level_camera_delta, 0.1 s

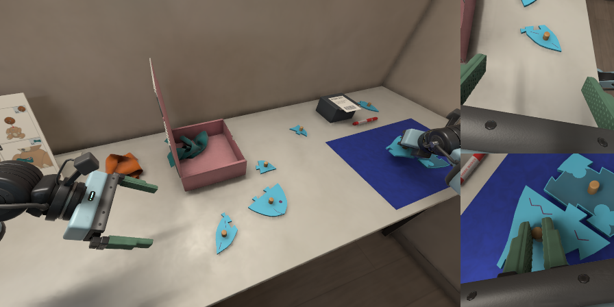R 606 440 471, 34 68 65, 89 0 -46, 13. L -170 367 184, 75 64 15, 18 1 -98, 110. Base. Head 0 46. Camera 509, 0 72 70, 100 0 0

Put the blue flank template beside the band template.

R504513501500503500487 B500500500
